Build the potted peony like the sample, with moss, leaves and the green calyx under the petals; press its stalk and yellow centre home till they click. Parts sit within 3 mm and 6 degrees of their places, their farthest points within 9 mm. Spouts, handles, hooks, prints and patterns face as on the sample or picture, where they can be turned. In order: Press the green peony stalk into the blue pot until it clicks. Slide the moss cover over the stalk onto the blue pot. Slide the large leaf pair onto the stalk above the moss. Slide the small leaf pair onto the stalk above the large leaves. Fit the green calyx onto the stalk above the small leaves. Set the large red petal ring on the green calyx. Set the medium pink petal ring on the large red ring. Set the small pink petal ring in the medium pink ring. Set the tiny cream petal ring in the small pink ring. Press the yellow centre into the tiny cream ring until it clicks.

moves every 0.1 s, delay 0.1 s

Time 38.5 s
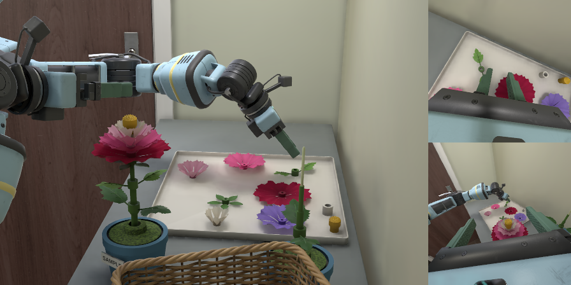C521 R456566491555521581583490446110e418611394 L546633592561579507512499401032e443598624

L504518527500494500500
L502515514
L500509505
L500504501
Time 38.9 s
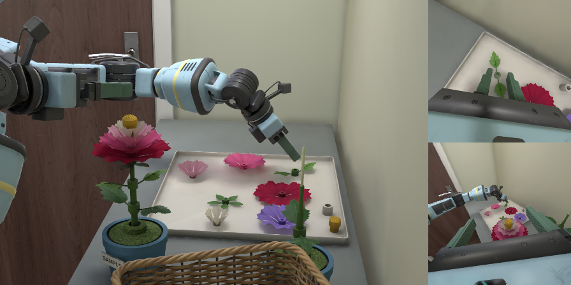C521 R456566491555521581583490446110e418611394 L547640602561578511519499402032e442600625

L500500499
hold
hold
hold
L503505500500500500497
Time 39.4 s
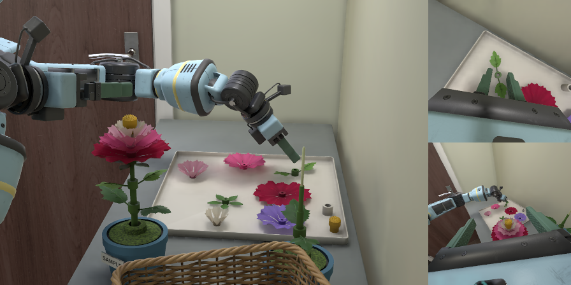C521 R456566491555521581583490446110e418611394 L547641602561578511519500402032e442600625

L505510501
L506516501
L505518501
L503517501
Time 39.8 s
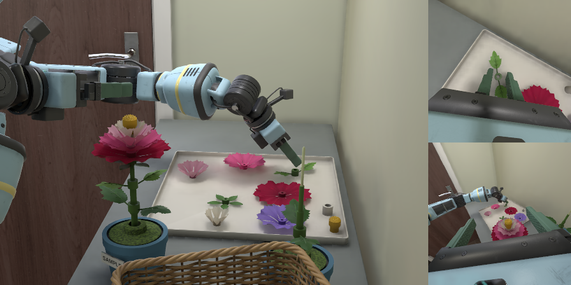C521 R456566491555521581583490446110e418611394 L549644602561578511519500402029e443602623

L501512500
L500506500
hold
hold
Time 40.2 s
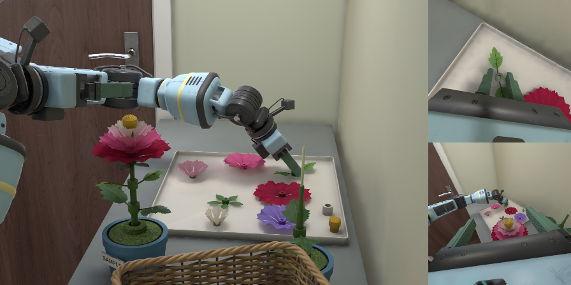C521 R456566491555521581583490446110e418611394 L550650602561578511519500402029e443604622

L500500500500500500486
hold
hold
L500500500500500500497
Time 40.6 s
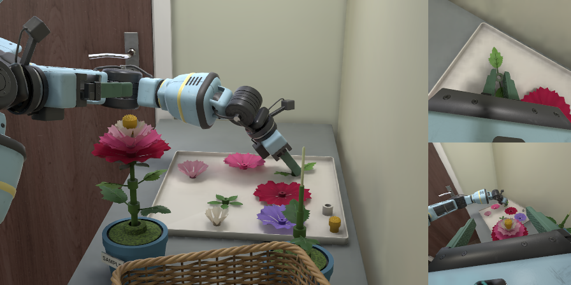C521 R456566491555521581583490446110e418611394 L550650602561578511519500402016e443604622

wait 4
L500491500
L499480498500501500500
L499468491500503500500
L498461482500507500500e503483502
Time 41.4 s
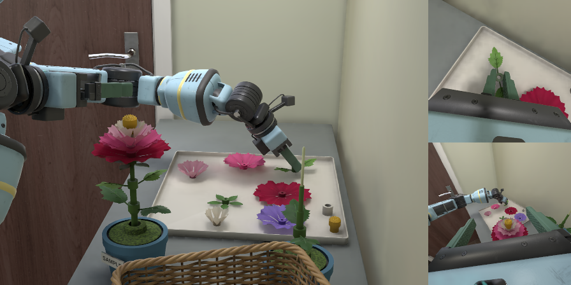C521 R456566491555521581583490446110e418611394 L549646602561578511518500402016e443603623

L497460469500511500500
L495463461500515500500
L495468457500518500500
L495473457500519500500
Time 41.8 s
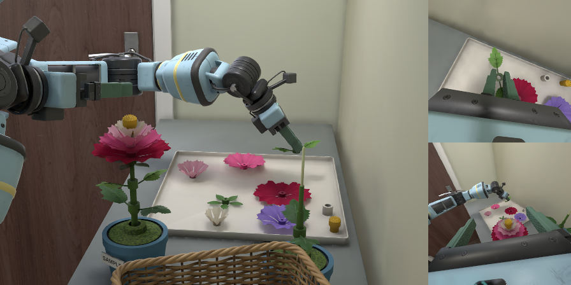C521 R456566491555521581583490446110e418611394 L548629590562578502503500400016e444596623

L496476457500519500500
L496477458500519500500
L495477458500519500500
L494478458500519501500
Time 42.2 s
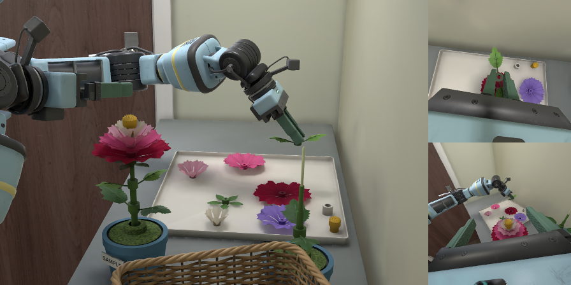C521 R456566491555521581583490446110e418611394 L546618572560578484474500403016e448593619

L495476456500519500500
L495475453500519500500
L494475452500517500500
L493474451500515500500
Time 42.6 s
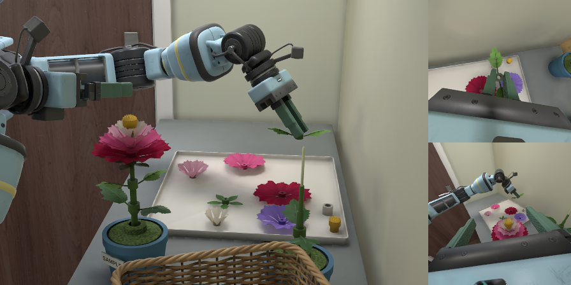C521 R456566491555521581583490446110e418611394 L543608552553579468448501415016e453589611

L494473451500510500500
L494473452499506500500
L494474452
L495474452
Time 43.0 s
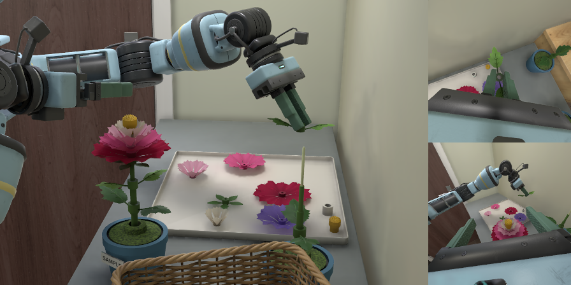C521 R456566491555521581583490446110e418611394 L540596531547579460435500424016e458583598

L494474451
L494476451
L494478450
L494480449
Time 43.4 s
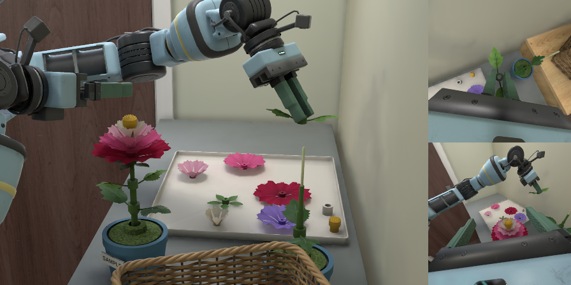C521 R456566491555521581583490446110e418611394 L537585510547578459434500425016e461575581

L494484448
L494488448
L494493450
L495499455
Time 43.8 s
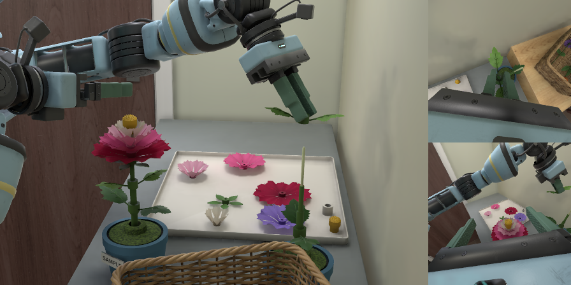C521 R456566491555521581583490446110e418611394 L535578488547579459434500425016e459567559

L497505467
L498508480
L500506492
L500503498
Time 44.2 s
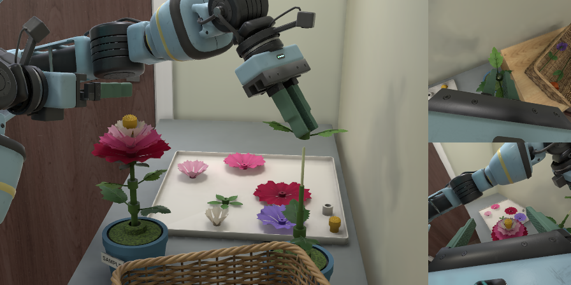C521 R455566491555521581583490446110e418611394 L533579473547578460434500424016e454564544

hold
hold
L500505500
L500511500
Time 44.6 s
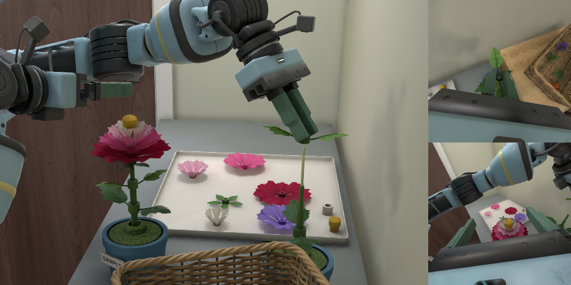C521 R456566491555521581583490446110e418611394 L533580472547578459434500424016e454565543

L500518501
L500523500
L501529500
L500532500501500500500
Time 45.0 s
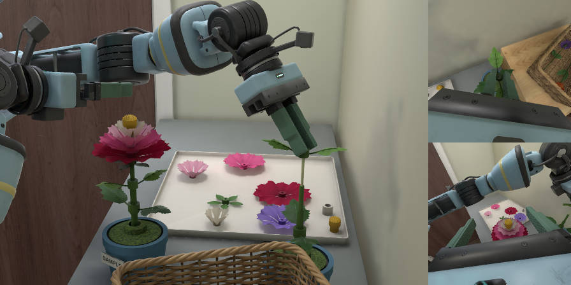C521 R456566491555521581583490446110e418611394 L533587472547578459434500424016e456570547

L500527500
L500518500
L500519501
L500523500
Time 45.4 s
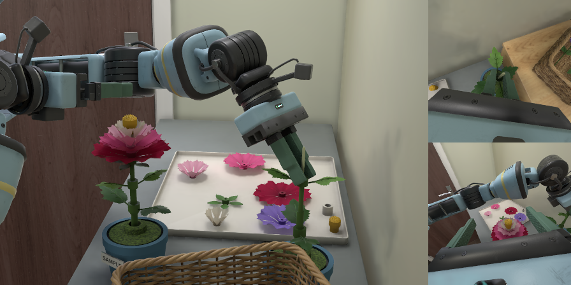C521 R456566491555521581583490446110e418611394 L533598472547579460435501424016e458577551

L500523500
L500519500500500500508
L500511500
hold
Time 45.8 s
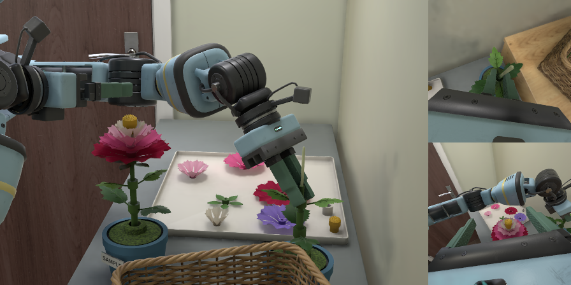C521 R456566491555521581583490446110e418611394 L533608472547578460434501425019e459582553

hold
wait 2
L498492502
L494483505
L487480516
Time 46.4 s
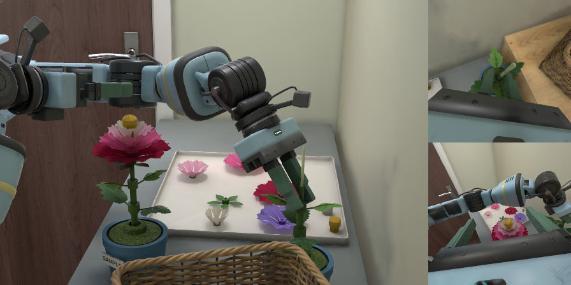C521 R456566491555521581583490446110e418611394 L533607472547579460434501425024e460582553

L480483528500498500508
L479489542500494500500
L481495550500491501500
L483501553500488501500
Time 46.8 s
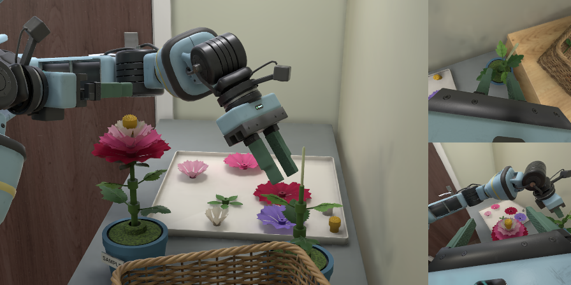C521 R456566491555521581583490446110e418611394 L525600484549578462438501422032e462581569

L484504554500486501500
L486510554500484500500e493504545
L487516553500483500500e491506542
L487523551500482501500e490509537
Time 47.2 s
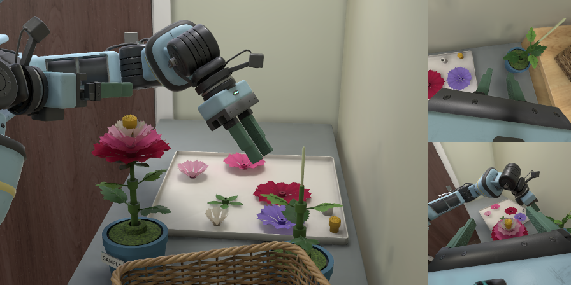C521 R456566491555521581583490446110e418611394 L519602507556578472455501411032e460583591

L487526549500481501500
L488527548500481501500
L488530547500482501500
L488531547501482500500
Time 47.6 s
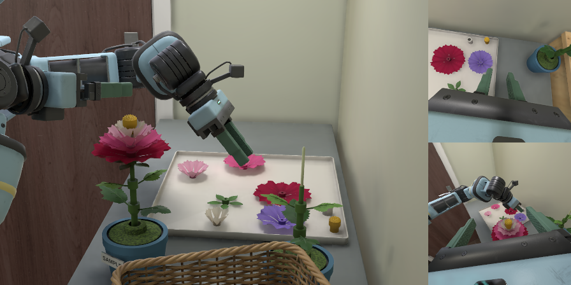C521 R456566491555521581583490446110e418611394 L513612528561578488481500402032e455588606

L488531546501483500500
L488531546500484501500
L488530545500486501500e481509526
L489530541500489500500e480507525
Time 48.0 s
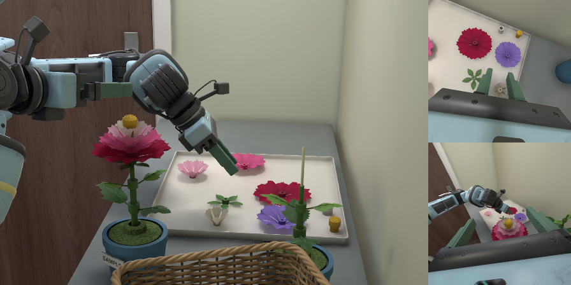C521 R456566491555521581583490446110e418611394 L508626548562578504506500400032e448594619

L491530533500492500500
L494526521500495500500
L497519511
L500510504
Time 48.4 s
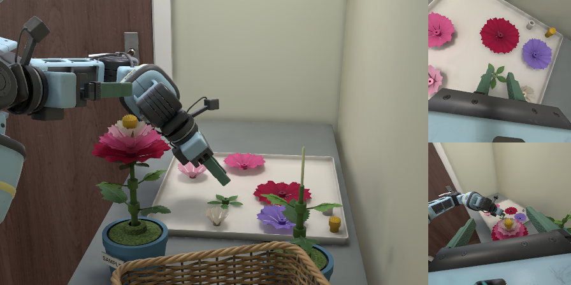C521 R455566491555521581583490446110e418611394 L504638563561578511519499402032e440598628

L500503501
hold
hold
hold
hold
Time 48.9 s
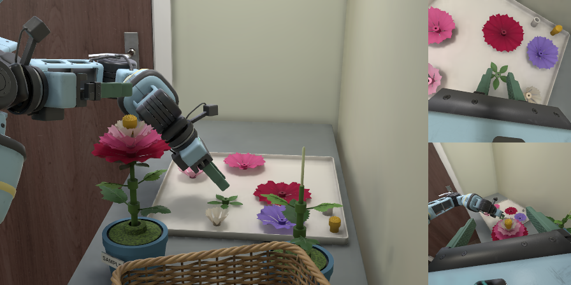C521 R456566491555521581583490446110e418611394 L504641564561578512519499402032e439599628

L503505501500500500490
L506510501
L506515501
L505517501
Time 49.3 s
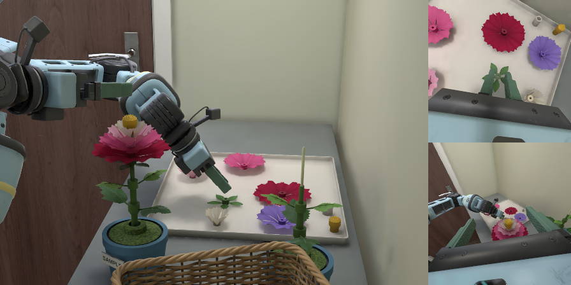C521 R456566491555521581583490446110e418611394 L506643564561578512519499402022e439600628

L503516501
L501512500
L500506500
L500502500
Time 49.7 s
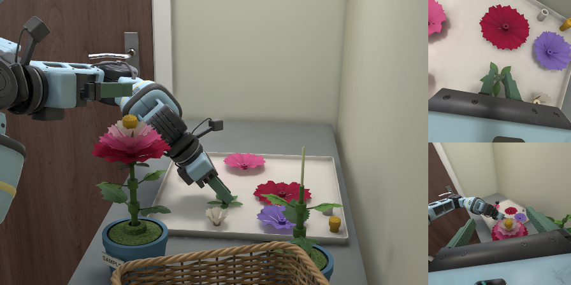C521 R456566491555521581583490446110e418611394 L507650564561579512519499402022e439602627

hold
L500500500500499500490
hold
hold
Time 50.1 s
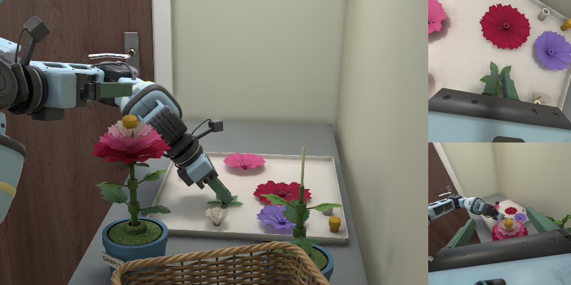C521 R456566491555521581583490446110e418611394 L507650564561578512520499402015e439603627

hold
L500500500501500500496
hold
hold
hold
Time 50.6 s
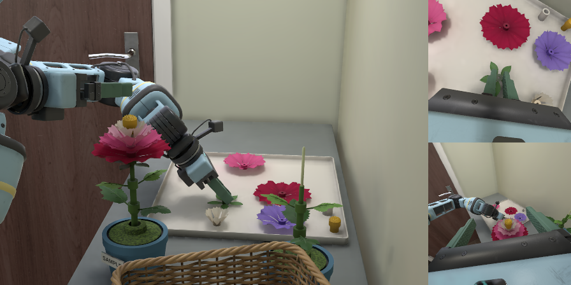C521 R456566491555521581583490446110e418611394 L507650564561578513520500402014e439603627

L500491500
L500480498499501500500
L502468492499503501500e506484497
L505460485500505501500
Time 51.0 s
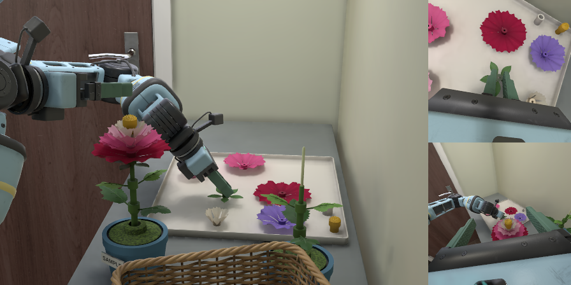C521 R456566491555521581583490446110e418611394 L507644564561579512519500402014e440601627

L508455476500509500500
L509457468500513500500
L511459462500515500500
L512461459500517500500
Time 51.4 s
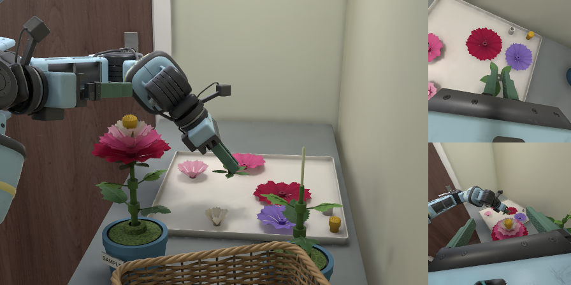C521 R456566491555521581583490446110e418611394 L510625552561579503504500400014e445594623

L512462458500518499500e516481476
L512463458500519499500
L512464457500519500500
L512465457500519500500
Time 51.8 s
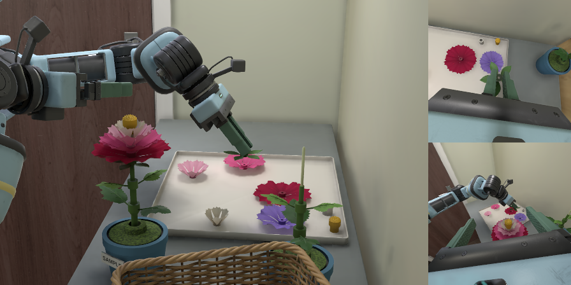C521 R456566491555521581583490446110e418611394 L515609534560579486477501403014e452586612

L513464457499518500500
L512464457499517500500
L512465456500516499500
L513467456500514499500
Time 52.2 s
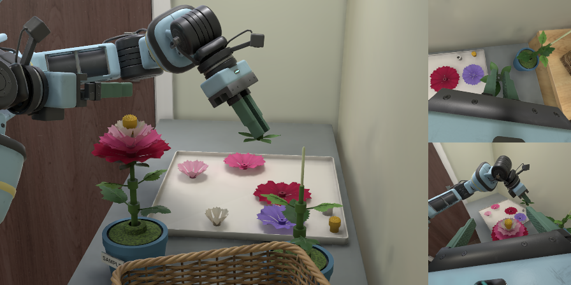C521 R456566491555521581583490446110e418611394 L521593515554579471452500412014e458579598

L513470455500510500500
L514473454500506500500
L514477453
L514482453
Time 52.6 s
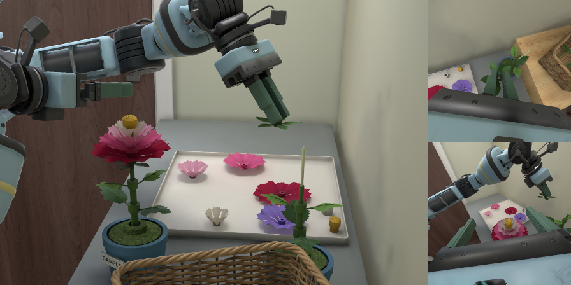C521 R456566491555521581583490446110e418611394 L526581495549580464440501420014e460571577

L513490457
L512497462
L511503469
L508507478500500499500
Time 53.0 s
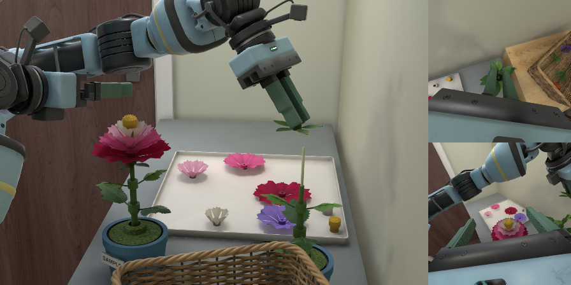C521 R456566491555521581583490446110e418611394 L531577477549580464440501420014e456564551

L505509487
hold
hold
hold
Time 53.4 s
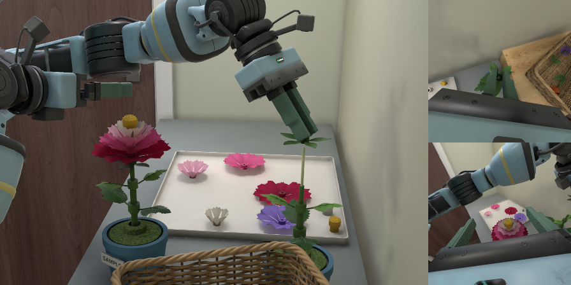C521 R456566491555521581583490446110e418611394 L533580472550579464440501420014e452563541

hold
L500501500
L500503500
L500505500
L500506500
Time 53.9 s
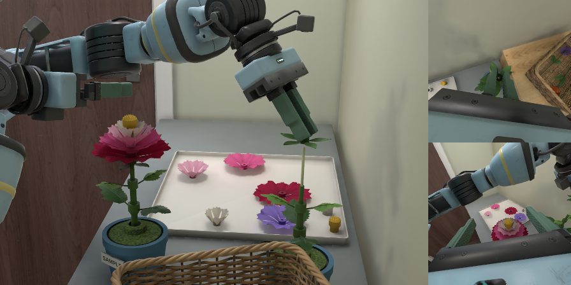C521 R456566491555521581583490446110e418611394 L533580472550579464440501420014e453563541

L500506500
L501506500
L500504500
L500502500
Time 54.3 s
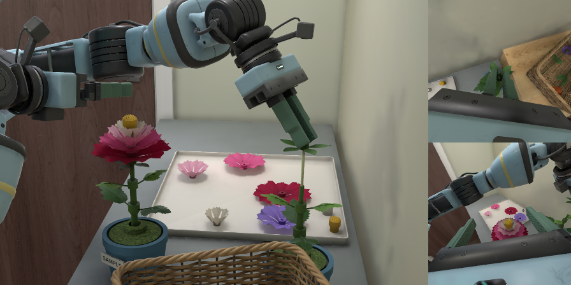C521 R456566491555521581583490446110e418611394 L533583472549579464440501420014e454565543

hold
hold
hold
L500506500
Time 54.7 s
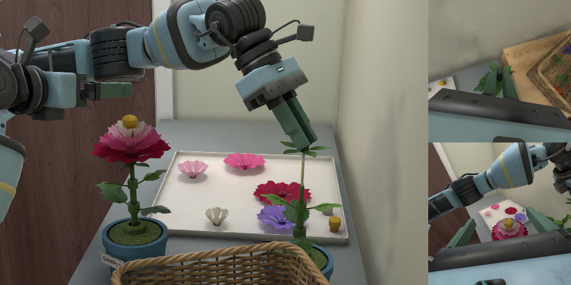C521 R456566491555521581583490446110e418611394 L533583472550579464440501420014e454566543

L500512500
L500517500
L500518500
L500519500
